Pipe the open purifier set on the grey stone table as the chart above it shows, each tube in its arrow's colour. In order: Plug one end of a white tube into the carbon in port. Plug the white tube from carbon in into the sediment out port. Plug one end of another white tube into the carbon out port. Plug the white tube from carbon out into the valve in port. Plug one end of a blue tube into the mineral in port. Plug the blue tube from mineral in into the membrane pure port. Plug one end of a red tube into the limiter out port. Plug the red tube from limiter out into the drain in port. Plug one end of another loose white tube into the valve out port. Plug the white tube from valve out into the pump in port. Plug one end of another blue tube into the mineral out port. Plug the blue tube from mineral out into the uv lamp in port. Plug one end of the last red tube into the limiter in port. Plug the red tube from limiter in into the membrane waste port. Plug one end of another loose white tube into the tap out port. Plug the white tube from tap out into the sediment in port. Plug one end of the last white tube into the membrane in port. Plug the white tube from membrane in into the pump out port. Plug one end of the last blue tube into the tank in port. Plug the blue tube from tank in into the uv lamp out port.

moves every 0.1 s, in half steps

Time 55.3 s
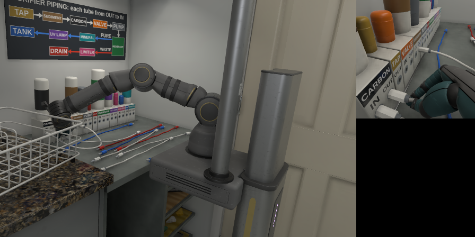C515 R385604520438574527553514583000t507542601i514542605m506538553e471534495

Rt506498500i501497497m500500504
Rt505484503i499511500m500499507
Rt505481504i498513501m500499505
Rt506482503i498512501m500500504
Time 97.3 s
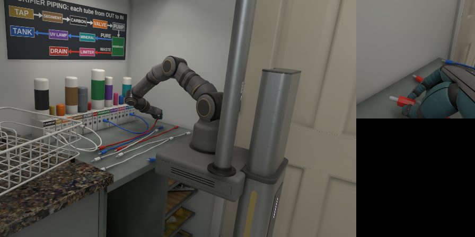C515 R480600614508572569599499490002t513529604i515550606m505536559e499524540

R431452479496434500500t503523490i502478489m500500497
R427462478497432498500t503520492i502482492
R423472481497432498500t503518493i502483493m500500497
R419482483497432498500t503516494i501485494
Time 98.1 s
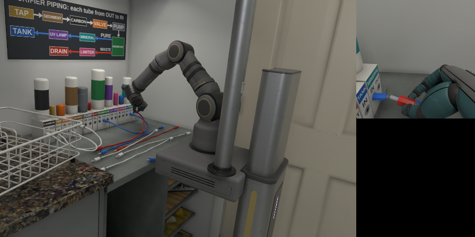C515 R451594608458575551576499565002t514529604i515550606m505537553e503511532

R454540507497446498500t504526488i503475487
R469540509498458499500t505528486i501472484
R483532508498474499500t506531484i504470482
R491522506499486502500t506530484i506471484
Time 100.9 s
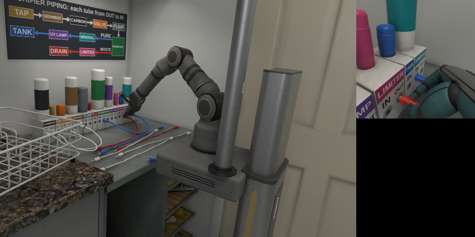C515 R439602611441576528543500590002t513530604i513551605m505538552e502516537

R466502498499496502500t504531483i507468481
R466506498
R468506495
R468504495
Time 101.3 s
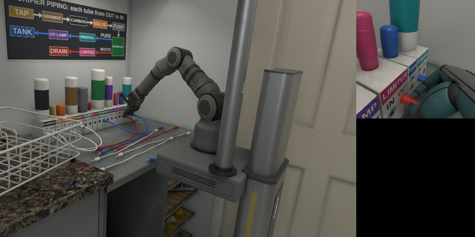C515 R438602611441576528543500590001t513532603i513552605m505538552e502517537

hold
R474502496
R482502498
R487502502500496500500
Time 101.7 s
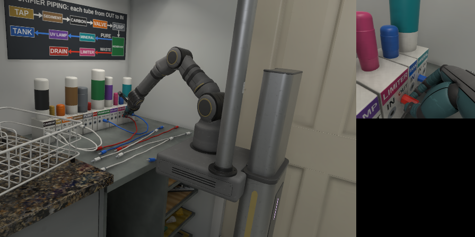C515 R438601611441576528543500590000t512532603i513553605m505538552e502517537

R493502503
R498502503500498500500
R504502505500500500500
hold
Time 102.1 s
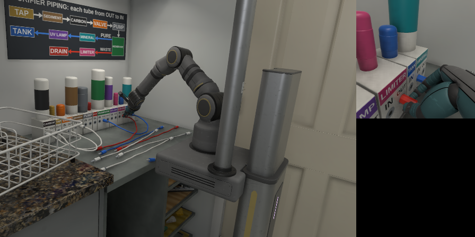C515 R438602611441576527543500590001t514532603i513552605m505538552e502516537

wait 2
R501502503t502524489i505474488
Rt500509497i501491497
Rt500499500i500501500
R501500503i500502500
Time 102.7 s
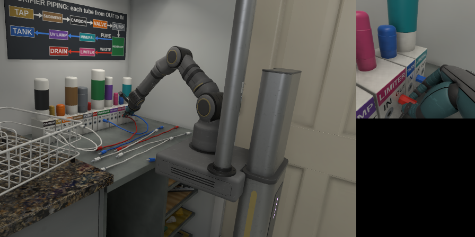C515 R438602612441576528543500590003t514529604i513551605m505538552e502516537

R503496502t500499499i500502500
R506486499t500499499i500502500
R511470486502496501500t500497499i500504500
R515456467504492505500i500502500
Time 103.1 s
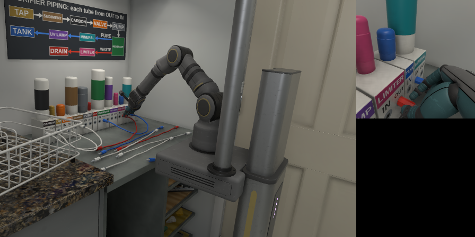C515 R439600611441576528542500591007t514527603i513554605m505538552e503514536

R517452438508480510500t499496501m500499503
R516456416514468516500m500498506
R511468394518452520500t499498501m500500506e569452486
R507476382521442523500i500501500m500500503
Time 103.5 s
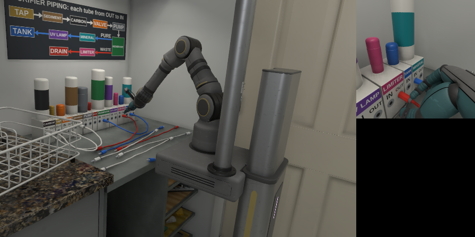C515 R442592598432570523527495596011t514523604i513556605m505537557e512505531

R499484375522434521500m500500502
R494488372522430518500t499500500m500500502
R493494371520430510500
R490498372517430503500m500500502
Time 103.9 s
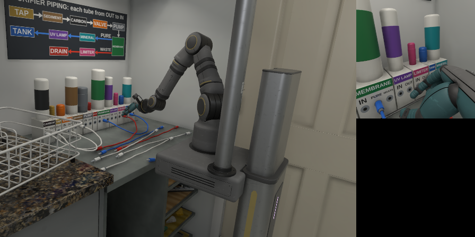C515 R442589579421561505495485599012t513523604i513557605m505537559e521502532

R489500373512430496500m500500502
R488504375506430490500
R486506378500430481500m500500502
R485508380496432476500
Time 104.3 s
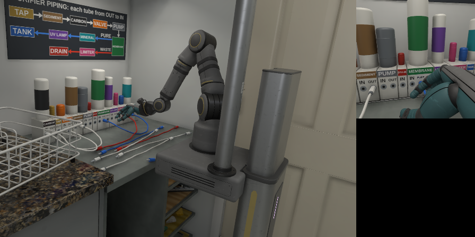C515 R440590553428564473450480585012t513523604i513557605m505537561e524499529

R483510391492434474500
R484514401488440474500
R486516421488450478500
R488518439489462484500
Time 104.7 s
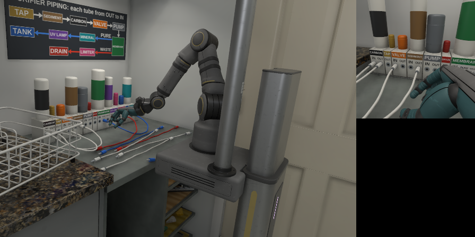C515 R438592535450571449424493564012t513523604i513557605m505537562e525499529

R492516460492476490500
R496514476
hold
hold
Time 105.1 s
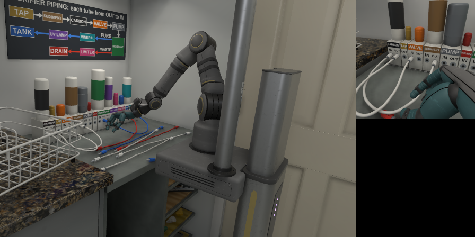C515 R437595528462571440415500553012t513523604i513557605m505537562e524501532

hold
R499500502
hold
R499502502
R500516500500508500500
R498536496500516500500
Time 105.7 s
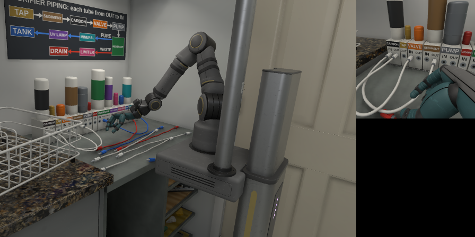C515 R437596528461571441417500555012t513523604i513557605m505537562e524502533

R495558490500520500500
R491570485500518500500
R487566480501512498500
R481552477
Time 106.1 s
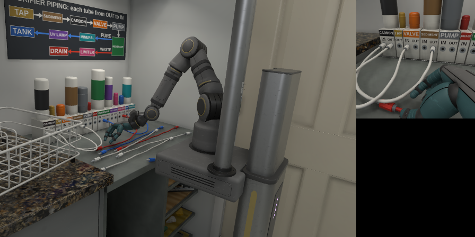C515 R435608525456571445422500563012t513523604i513557605m505537562e516507536

R477532472
R476516471
R476508471
R480508476
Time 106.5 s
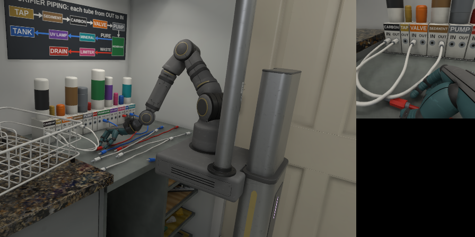C515 R431611520456571445423500563012t513523604i513557605m505537562e510510536

R485510482
R490512489i500499500
hold
hold
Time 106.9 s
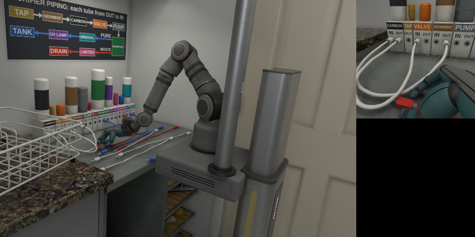C515 R430612519455571446423500563011t514523604i513556605m505537562e507511535

Rt499500500
hold
R499504497i499500500
Rt499502500i500498500
Rt499504500i500496500
R498506496
Rt499505500i500495500
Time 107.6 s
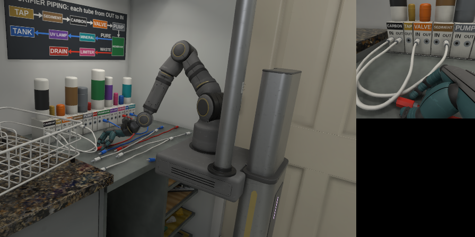C515 R429612518455571446423500564008t514525605i513554606m505537562e507511535

R499506497t499505500i500494500
R504504500i500494500
R509502505t499505500i500493500
R517498515t499500500i501491499
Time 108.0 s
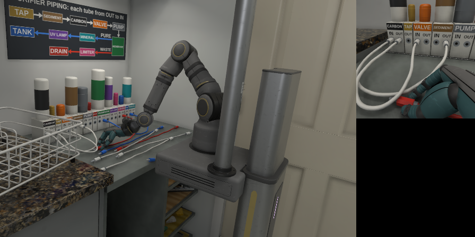C515 R430612519455571446423500563004t514528605i513552607m505537562e507511535

R524492526t500514495i502483494m500500499
R525478536500502500500t502528488i505471486m500500497
R520462540500504500500t504535483i507468481
R509448546501514503500t503527489i505475488m500500497
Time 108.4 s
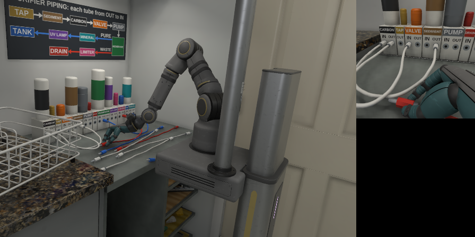C515 R433608525454571446424500565002t512528605i513548606m505537559e512509536

R499442551501526503500t502520493i503482492m500500497
R490444558502542504500
R486448562502554504500m500500497
R483456565502564504500t504520493i499482492
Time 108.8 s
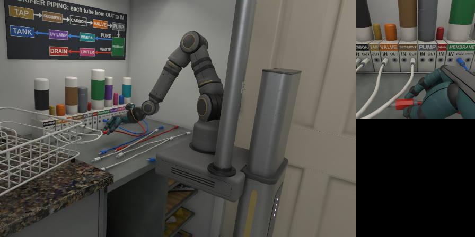C515 R432598535441570460442498582001t509528605i519547606m506537556e515502528

R481462568501568503500t507523491i499479490m500500498
R479470572499572502500t510526489i500476487m500500498
R475476574497572501500t511530486i504473485m500500498
R473484575498572499500t510533484i506470483
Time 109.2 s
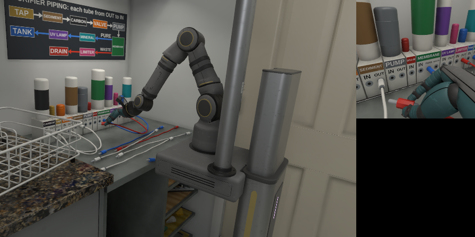C515 R427593548429569487481498598003t512527605i513548606m506537554e511499519

R471492574498572496500t508537480i507468480m500501498
R469504570497572493500t507538479i508467479
R467516564495572492500t506538479
R468528556495568490500i508466479
